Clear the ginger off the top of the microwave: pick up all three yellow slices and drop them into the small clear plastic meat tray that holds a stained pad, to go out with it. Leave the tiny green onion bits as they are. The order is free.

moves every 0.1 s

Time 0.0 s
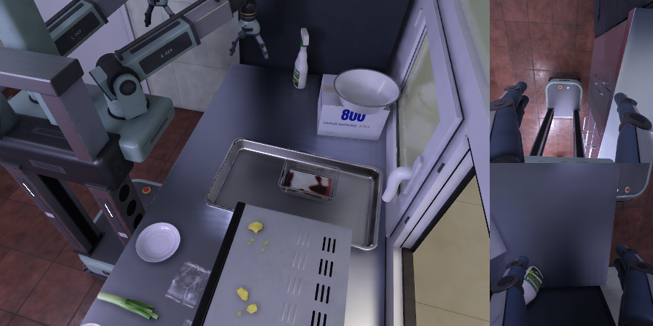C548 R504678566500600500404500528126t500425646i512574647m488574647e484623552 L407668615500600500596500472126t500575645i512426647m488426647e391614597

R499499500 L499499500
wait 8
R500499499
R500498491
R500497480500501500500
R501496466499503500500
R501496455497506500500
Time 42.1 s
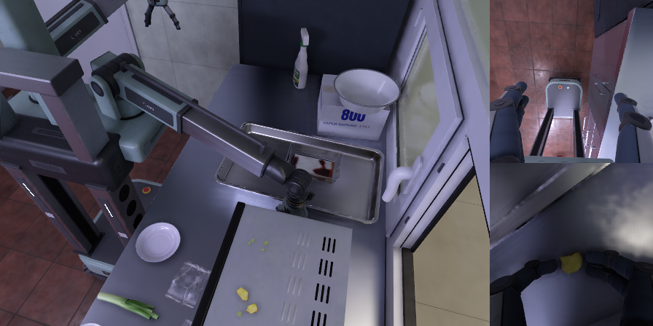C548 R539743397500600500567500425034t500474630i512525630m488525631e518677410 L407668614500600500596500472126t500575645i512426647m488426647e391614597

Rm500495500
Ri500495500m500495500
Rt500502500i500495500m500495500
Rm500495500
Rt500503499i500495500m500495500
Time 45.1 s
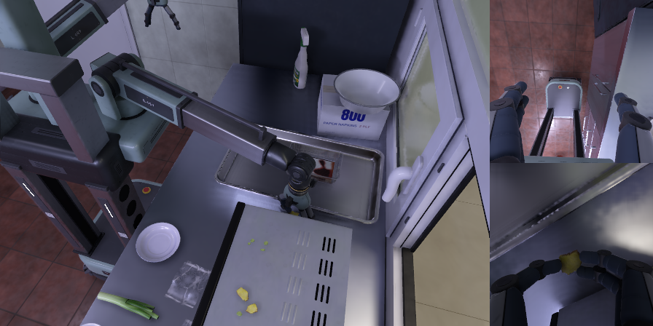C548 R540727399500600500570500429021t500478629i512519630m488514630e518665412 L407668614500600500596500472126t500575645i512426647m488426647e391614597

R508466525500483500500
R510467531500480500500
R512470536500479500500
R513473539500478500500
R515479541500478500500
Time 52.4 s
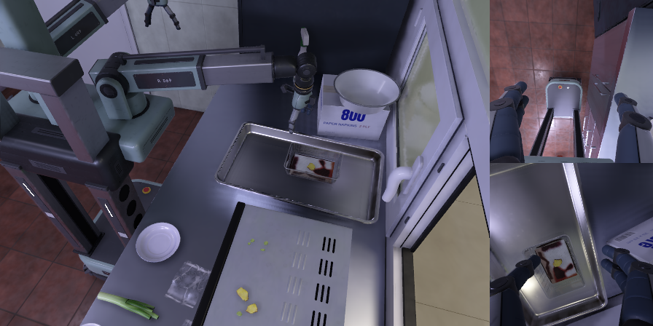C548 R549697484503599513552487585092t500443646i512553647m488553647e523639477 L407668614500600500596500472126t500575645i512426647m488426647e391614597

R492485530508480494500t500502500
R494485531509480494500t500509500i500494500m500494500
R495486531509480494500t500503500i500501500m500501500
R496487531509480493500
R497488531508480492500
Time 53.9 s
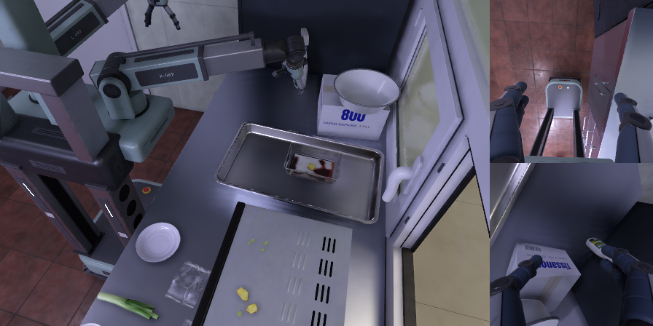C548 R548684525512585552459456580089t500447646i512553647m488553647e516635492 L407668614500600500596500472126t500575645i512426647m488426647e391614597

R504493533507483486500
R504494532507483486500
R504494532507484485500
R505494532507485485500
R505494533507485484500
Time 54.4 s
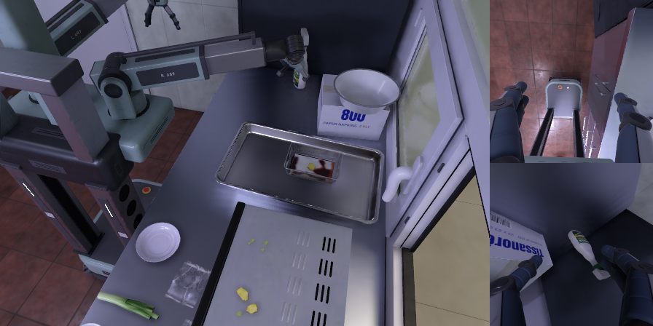C548 R551681541515574565429462560089t500447646i512553647m488553647e516638499 L407668614500600500596500472126t500575645i512426647m488426647e391614597

R506494533506485484500
R506495532506485483500
R507495532506486483500
R507496533506486483500
R508496533506487482500
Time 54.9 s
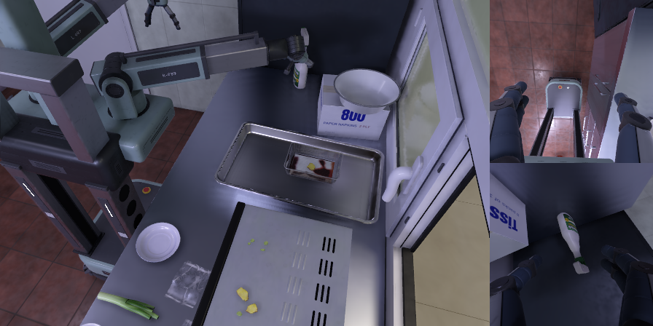C548 R554679556517564575410478539089t500447646i512553647m488553647e518641506 L407668614500600500596500472126t500575645i512426647m488426647e391614597

R508496533506487482500
R510496535506488482500
R511497538505490483500
R512497540504493487500
R513497538
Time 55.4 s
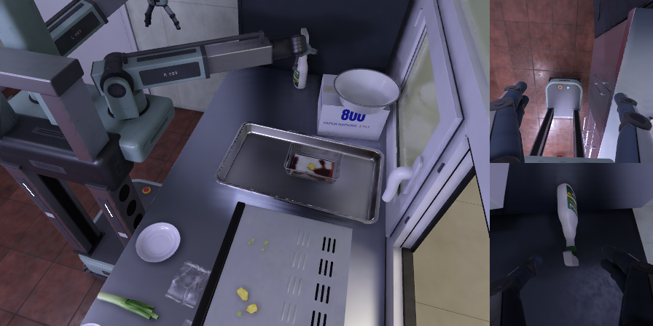C548 R559678573519554582403499523089t500447646i512553647m488553647e522646515 L407668614500600500596500472126t500575645i512426647m488426647e391614597

R511498531501498497500
R508498522
R504499512
hold
hold
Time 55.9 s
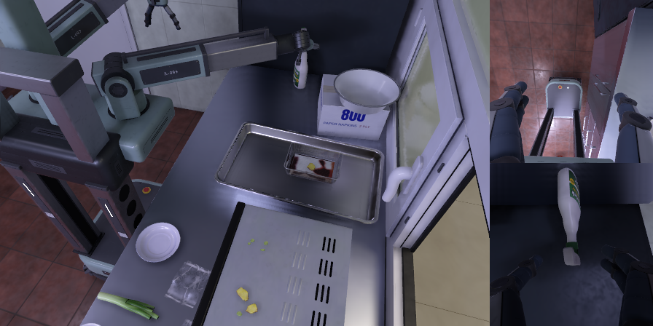C548 R562678580518553583402500522089t500447646i512553647m488553647e527646523 L407668614500600500596500472126t500575645i512426647m488426647e391614597

hold
R500499507t500511500i500489500m500489500
R502500515
R504501521i500489500m500489500
R504501522t500505500i500495500m500491500
R504501522i500495500m500495500
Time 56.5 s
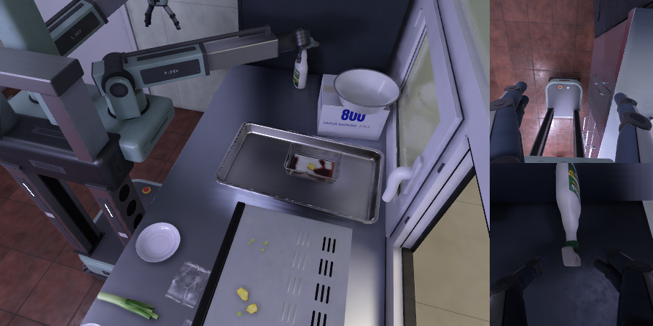C548 R563678586518553583402500522066t500457646i512541647m488540647e528647528 L407668614500600500596500472126t500575645i512426647m488426647e391614597

R504500522t500504500i500495500m500496500
R504500523t500501499i500498499
R504500522t500510498i500492499m500491499
R504500522t500504499i500497499m500496499
R504499522t500512498i500490499m500491498
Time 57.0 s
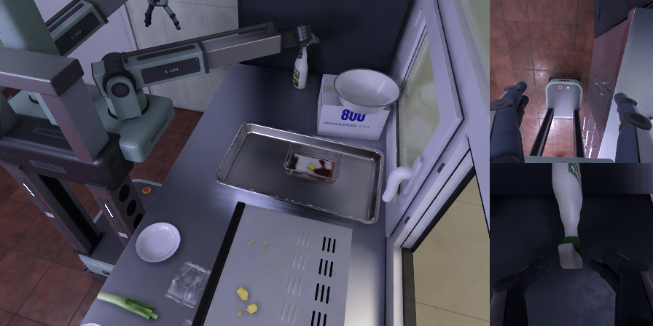C548 R566679596518553583402500522051t500465645i512534646m488532646e531647537 L407668614500600500596500472126t500575645i512426647m488426647e391614597

R503499520t500498501i500502501m500503501
R503499516t500496501m500505501
R501499510
Ri500502500
R499498501
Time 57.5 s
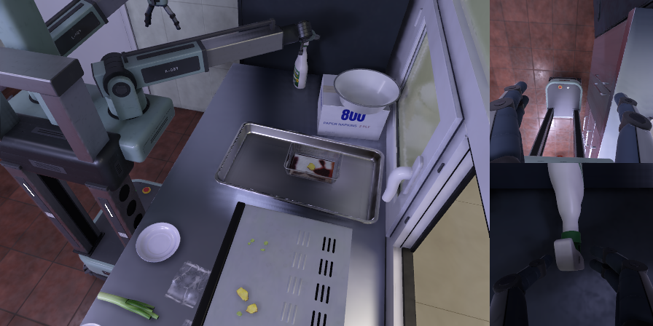C548 R567679602518553583402500522055t500463646i512535647m488536647e532647542 L407668614500600500596500472126t500575645i512426647m488426647e391614597

hold
hold
Rt500505500i500495500m500495500
hold
Rt500505500i500495500m500495500
Rt500505500i500495500m500495500
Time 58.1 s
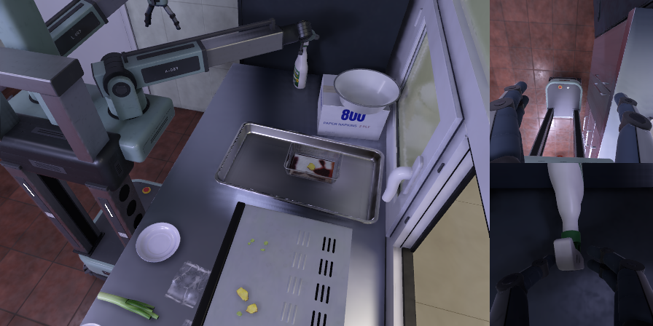C548 R567679602519553583402500522046t500468646i512531647m488531647e532647542 L407668614500600500596500472126t500575645i512426647m488426647e391614597

Rt500505500i500495500m500494500
Rt500505500i500494500m500494500
Rt500505500i500495500m500494500
Rt500505500i500495500m500494500
Rt500505500i500494500m500494500
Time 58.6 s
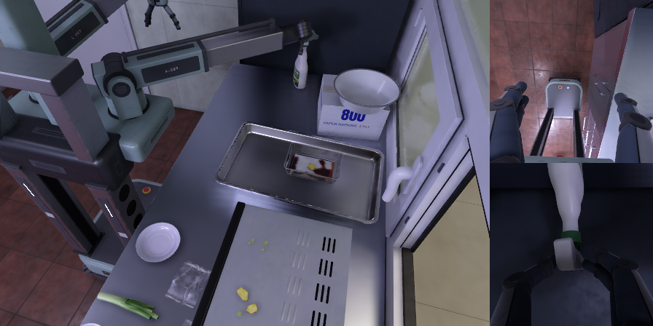C548 R567679602519553583402500522030t500476646i512523647m488523647e532647542 L407668614500600500596500472126t500575645i512426647m488426647e391614597

Rt500505500i500494500m500494500
Rt500505500i500494500m500494500
Rt500500499i500494500m500499500
Ri500494500
Rt500501500i500499500m500497499
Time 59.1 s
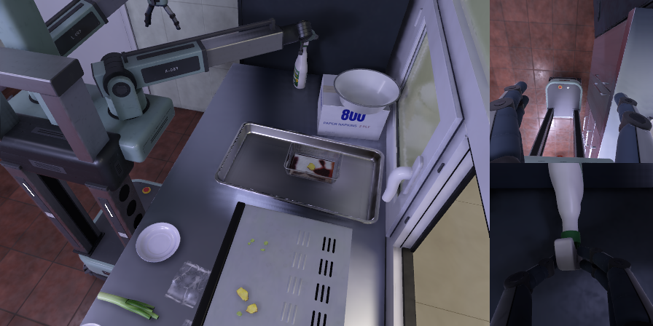C548 R567679602518553583402500522024t500477645i512516647m488520647e532647542 L407668614500600500596500472126t500575645i512426647m488426647e391614597

Rt500512497i500494497m500491497
Rt500521492i500488494m500484494
Rt500526488i500482492m500479492
Rt500524489
Ri500481492
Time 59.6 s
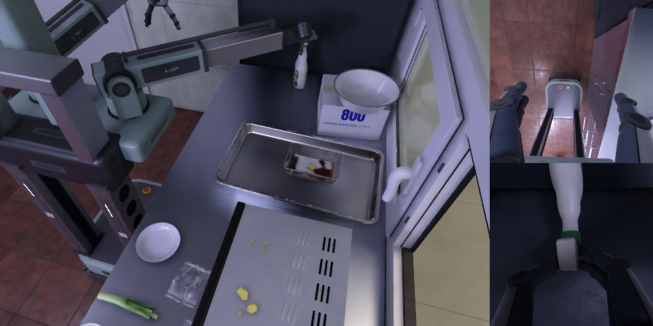C548 R567679602518553583402500522019t500481645i512516646m488518647e532647542 L407668614500600500596500472126t500575645i512426647m488426647e391614597

Rm500480492
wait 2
R497492498
R495484495500501500500
R492473491
R489465486500503500500
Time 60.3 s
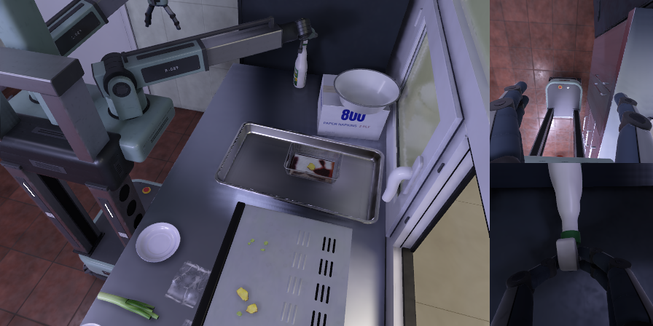C548 R566675600519553583403500523019t500481645i512516646m488518647e531644541 L407668615500600500596500472126t500575645i512426647m488426647e391614597

R486459477500505499500
R484457468500508499500
R482456458501512500500
R481458451501516500500
R480461447500519500500
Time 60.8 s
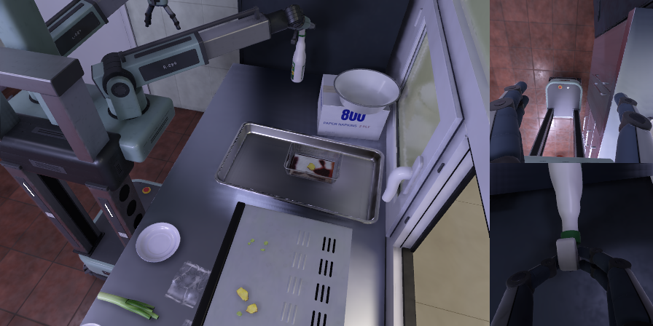C548 R560658586531553579407500536019t500481645i512516646m488518647e517629529 L407668615500600500596500472126t500575645i512426647m488426647e391614597

R479464446500521500500
R479468445500522500500
R479470445500523500500
R480473444500523500500
R480474445500523499500
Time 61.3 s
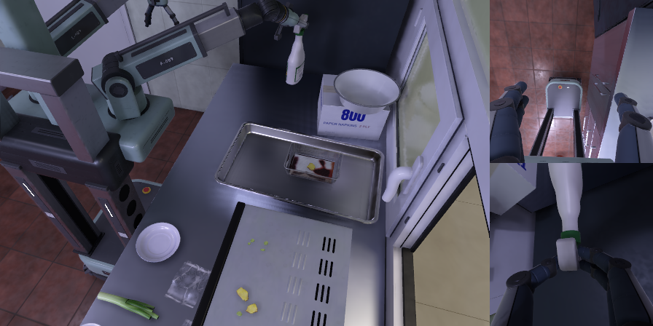C548 R552644561555553564424500565019t500481645i512516646m488518647e495619515 L407668614500600500596500472126t500575645i512426647m488426647e391614597

R480475445500523499500
R480475444500524500500
R481474443500524500500t500522491
R482474442500523500500
R484474441500523500500
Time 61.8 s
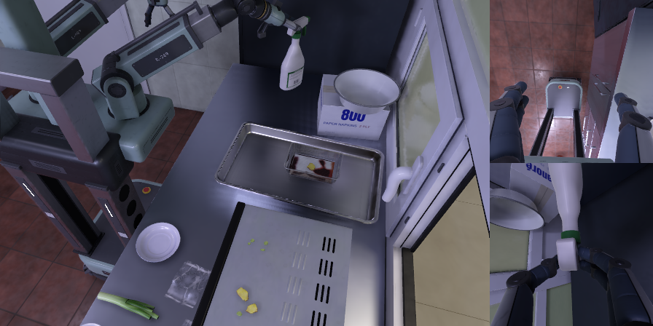C548 R544634535574553541452500588019t500481645i512516646m488518647e476612505 L407668614500600500596500472126t500575645i512426647m488426647e391614597

R487475440500523500500
R490475439500523500500
R492475439499523500500
R494476439499524500500
R495477439499524500500
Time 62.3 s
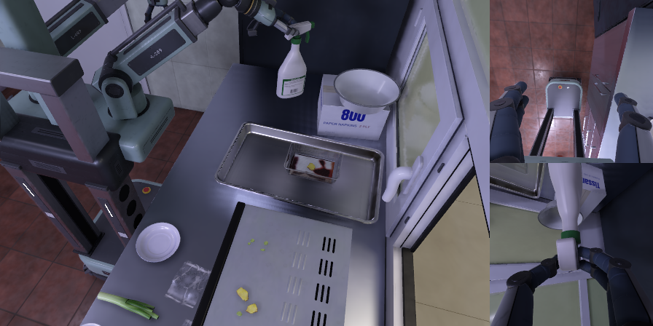C548 R540624507584553513485500599019t500481645i512516646m488518647e468604497 L407668614500600500596500472126t500575645i512426647m488426647e391614597

R496478438500524500500
R498478437500523499500
R499480437500523500500
R499481437499524500500
R498482438499524500500
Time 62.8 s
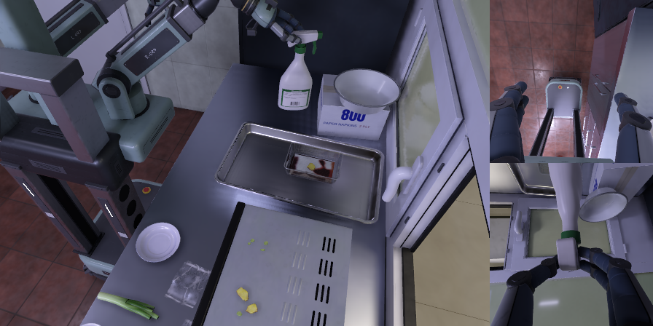C548 R540615478583553483521500598019t500481645i512516646m488518647e469597488 L407668614500600500596500472126t500575645i512426647m488426647e391614597

R498484438499524500500
R498486438500524500500m500479491
R497487439500524499500
R496489440499523499500
R495491441499523500500
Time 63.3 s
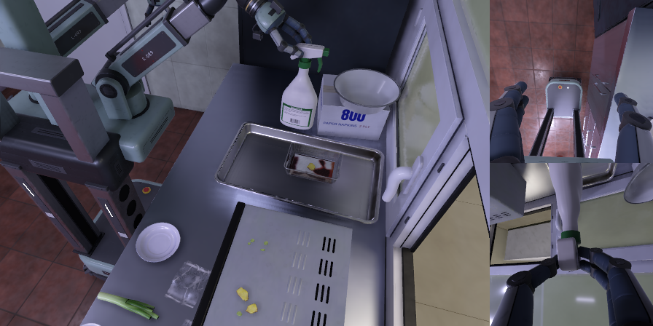C548 R539610450571553454554500584019t500481645i512516646m488518647e475592479 L407668614500600500596500472126t500575645i512426647m488426647e391614597

R494492442499524500500
R494493443499524500500
R495493444499524499500
R495493444499524499500
R495493445499524499500
